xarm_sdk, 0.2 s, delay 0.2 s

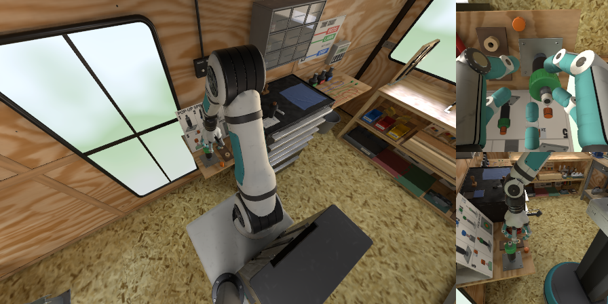R 515 -90 188, 0 0 -100, 84 54 0, 56, tips 0 -37 147, 34 -11 146, 21 29 147, -21 29 147, -34 -11 146. Camera 2 146 912, 48 -32 -82, -55 -83 0
arm.set_servo_cartesian([514.9, -89.6, 188.0, 179.9, 0.0, 122.7])
arm.set_gripper_position(301)
arm.move_thumb(0.0, -36.9, 146.5)
arm.move_index(34.1, -11.2, 146.3)
arm.move_middle(20.8, 28.8, 146.6)
arm.move_ring(-20.7, 29.0, 146.6)
arm.move_little(-34.0, -11.2, 146.4)

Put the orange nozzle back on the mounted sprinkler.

arm.set_servo_cartesian([484.3, -104.9, 161.6, 180.1, -0.1, 162.6])
arm.set_gripper_position(316)
arm.move_thumb(0.0, -37.8, 146.4)
arm.move_index(35.6, -11.8, 146.2)
arm.move_middle(21.7, 29.9, 146.5)
arm.move_ring(-21.6, 30.3, 146.5)
arm.move_little(-35.4, -11.8, 146.3)
